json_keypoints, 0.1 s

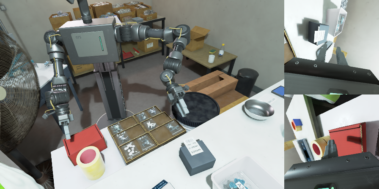R 691 -64 951, 62 14 -77, -67 -42 -62, 0. L 675 536 1052, 87 28 -41, 39 12 91, 30. Base. Camera 1217 359 1618, -78 -3 -62, 3 100 -8
{"right": {"points": [616.6, -81.3, 1043.2, 697.7, -59.8, 956.8, 684.3, -68.1, 944.5]}, "left": {"points": [570.5, 502.9, 1101.1, 684.6, 539.4, 1075.4, 665.2, 533.3, 1029.5]}, "base": [0.0, 0.0, 0.000]}

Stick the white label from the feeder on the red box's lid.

{"right": {"points": [616.5, -81.4, 1043.1, 697.6, -60.0, 956.7, 684.2, -68.4, 944.4]}, "left": {"points": [574.4, 503.8, 1087.8, 688.9, 539.3, 1062.1, 669.5, 533.3, 1016.2]}, "base": [-0.1, 0.0, 0.000]}
